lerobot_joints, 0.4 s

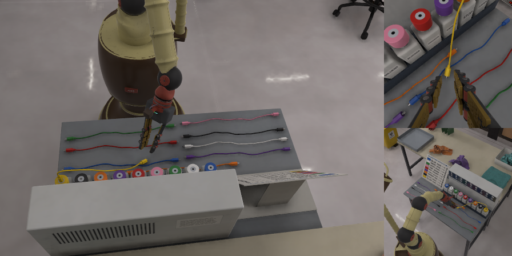R joints -26 -9 63 85 -49 29 -88, 577 152 800, 44 -20 -88, -42 -91 0, 27. Torso joints 89. Base. Camera 1243 291 1904, -57 1 -82, -10 99 8
{"j1.pos": -25.9, "j2.pos": -8.6, "j3.pos": 63.4, "j4.pos": 85.3, "j5.pos": -48.8, "j6.pos": 29.4, "j7.pos": -88.3, "grip.pos": 20, "t1.pos": 89.0, "forward.pos": 0.0, "left.pos": 0.0, "turn_left.pos": 0.0}

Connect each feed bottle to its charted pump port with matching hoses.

{"j1.pos": -21.3, "j2.pos": 3.3, "j3.pos": 59.4, "j4.pos": 75.7, "j5.pos": -31.8, "j6.pos": 34.9, "j7.pos": -94.2, "grip.pos": 21, "t1.pos": 89.8, "forward.pos": 0.2, "left.pos": -0.2, "turn_left.pos": 0.0}
